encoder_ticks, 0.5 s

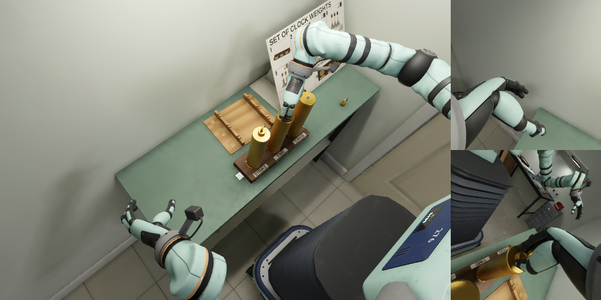R joints 67 43 -47 84 137 -103 -31, 480 -97 243, 0 -1 -100, -38 92 -1, 12, tips 13 28 104, 20 51 105, 6 52 105. L joints 8 59 9 135 59 -93 134, 469 350 322, 63 -44 -64, -58 -82 0, 66, tips 13 0 105, 20 -79 106, 5 -79 105. Torso joints 283. Base. Camera 265 337 866, 34 -31 -89, -65 -76 2
2811,2536,1509,3006,3606,880,1699,12,13,28,104,20,51,105,6,52,105,2142,2718,2155,3585,2720,995,3575,66,13,0,105,20,-79,106,5,-79,105,283,0,0,2048

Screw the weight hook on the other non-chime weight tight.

2748,2663,1481,3315,3084,1187,2450,0,15,51,95,18,41,101,5,40,99,2144,2717,2152,3582,2718,995,3575,66,12,0,105,20,-79,106,5,-79,105,283,0,0,2048
